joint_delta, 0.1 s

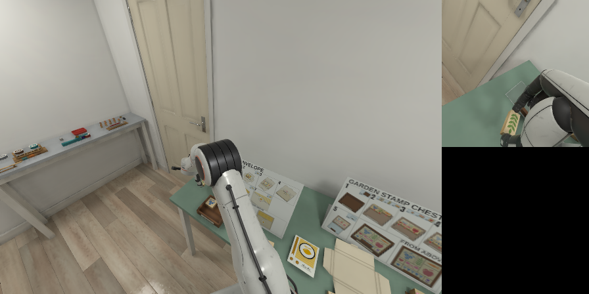R joints -10 42 93 -73 37 86, 761 27 65, 1 -7 -100, 83 -56 5, 29, tips 21 31 176, 22 101 178, 9 62 91, -14 58 81, -31 59 73. Torso joints 581. Base. Camera 27 131 845, 78 -24 -57, -29 -96 0

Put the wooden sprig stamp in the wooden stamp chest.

R520450573432374463485t501510498i501491498m500502499r500502498l500500499 B500500500
